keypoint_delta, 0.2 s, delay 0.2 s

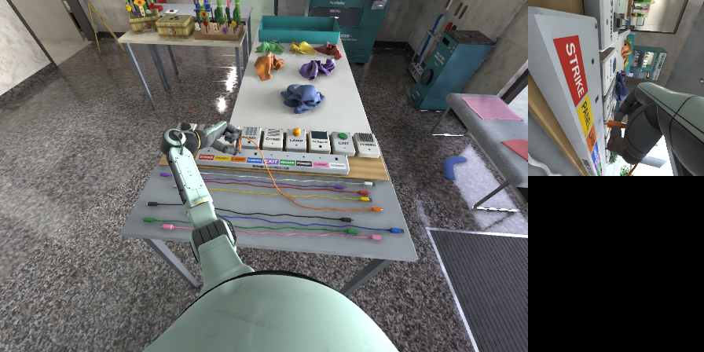R -88 601 642, 85 52 -3, 9 -9 99, 1, tips 21 41 129, 24 68 131, 8 54 76, -14 52 67. Base. Camera 678, 0 77 63, 100 0 0

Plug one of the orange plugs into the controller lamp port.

R497509496505492512504491502t501507497i501493496m500500500r500500500 B500500500
